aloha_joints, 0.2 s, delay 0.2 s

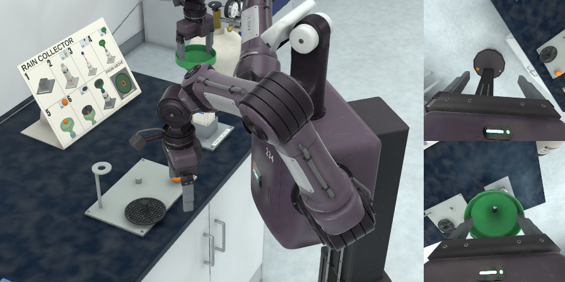R joints 29 130 -73 67 -69 46 107, 72 -763 311, 1 0 -100, -90 -44 -1, 99. L joints 153 6 -107 115 -48 52 -150, 301 -60 380, 0 0 -100, 0 -100 0, 110. Torso joints 804. Base. Camera 572 1089 1319, -23 -79 -57, -96 29 -1
[2.670, 0.100, -1.874, 2.004, -0.832, 0.900, -2.623, 1.00, 0.499, 2.261, -1.273, 1.174, -1.196, 0.799, 1.869, 0.90, 0.804, 0.000, 0.000, 0.000]

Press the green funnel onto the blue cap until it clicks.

[2.671, 0.102, -1.875, 2.006, -0.832, 0.899, -2.625, 1.00, 0.484, 2.207, -1.354, 1.052, -1.164, 0.853, 1.798, 0.94, 0.804, 0.000, 0.000, 0.000]
